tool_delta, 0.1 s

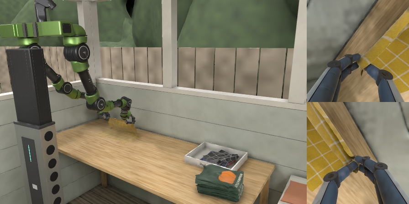R -197 707 2086, 40 74 53, 77 -59 25, 0, tips 0 -6 146, 12 1 147, -12 4 148. L -448 727 2306, 43 74 52, 4 56 -83, 0, tips 0 8 146, 12 -3 147, -12 -4 148. Base. Camera 1659, -1 25 97, 100 2 0

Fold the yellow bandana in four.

R485474502500500497500t500511495i500492496m500490495 L488522504499500503500t500489495i500507497m500509496 B500500500
